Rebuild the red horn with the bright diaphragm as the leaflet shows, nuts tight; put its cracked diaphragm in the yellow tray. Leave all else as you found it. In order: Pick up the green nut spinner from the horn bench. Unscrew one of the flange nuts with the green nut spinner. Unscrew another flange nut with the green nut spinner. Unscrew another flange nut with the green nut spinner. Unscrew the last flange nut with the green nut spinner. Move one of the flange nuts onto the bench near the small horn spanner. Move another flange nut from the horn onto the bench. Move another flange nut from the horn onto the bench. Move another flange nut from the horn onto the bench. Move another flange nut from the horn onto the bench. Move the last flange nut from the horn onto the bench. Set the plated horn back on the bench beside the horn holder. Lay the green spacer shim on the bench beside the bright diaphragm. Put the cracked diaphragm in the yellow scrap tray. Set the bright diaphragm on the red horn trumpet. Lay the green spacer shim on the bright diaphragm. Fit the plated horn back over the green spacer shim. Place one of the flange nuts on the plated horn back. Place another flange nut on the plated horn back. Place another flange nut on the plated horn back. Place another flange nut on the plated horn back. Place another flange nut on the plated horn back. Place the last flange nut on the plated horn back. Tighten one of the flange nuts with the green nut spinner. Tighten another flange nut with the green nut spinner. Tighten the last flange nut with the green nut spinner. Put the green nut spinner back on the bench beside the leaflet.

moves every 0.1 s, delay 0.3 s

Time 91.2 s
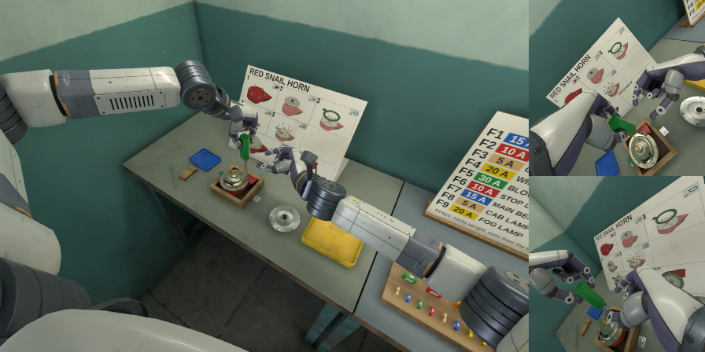C547 R500617375413531538540500591023t515521624i515573625m506544574r490540566l478539559e589596275 L486607382500600500429500429012t515473624i516437625m507455563r490457556l478458551e398545325 E524548

L498500501500444500500
L498500500500444501500e545500523
L498500499500444501500
L498499499500445501500
L498500498499445501500e545494514
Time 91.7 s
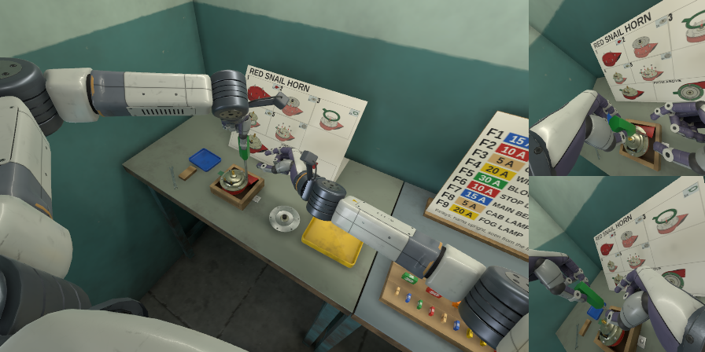C548 R500617375413531539541500591023t515521624i515573625m506544574r490540566l478539559e589596275 L485607382501600500518500402012t515473624i516437625m507455563r490457556l478458551e410546333 E524548

L499500498499458501500e534488509
L500499499500479501500
hold
R499500499
hold
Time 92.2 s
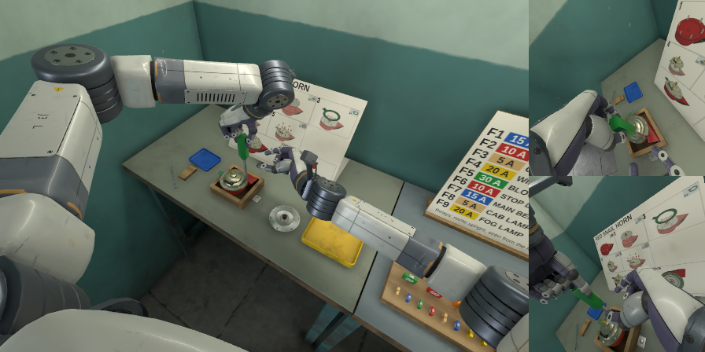C548 R500617375413531538540500591023t515521624i515573625m506544574r490540566l478539559e589596275 L484606382500600501589500454012t515473624i516437625m507455563r490457556l478458551e431544341 E524548

L500500500499501500500
L501500500500505500500e499490499
L500499500500509500500e497485498
L499499500500510500500
L499500500500508500500
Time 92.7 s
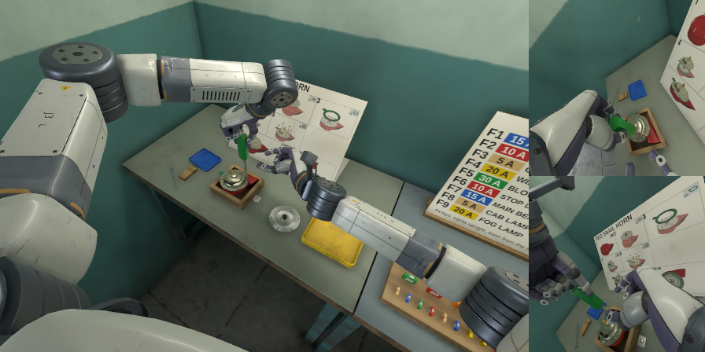C548 R500617375413531538540500591023t515521624i515573625m506544574r490540566l478539559e589596275 L485607382500600500591500458012t515473624i516437625m507455563r490457556l478458551e432544341 E524548

L500499500
L500498500
L500496500
L500496500
L500497500
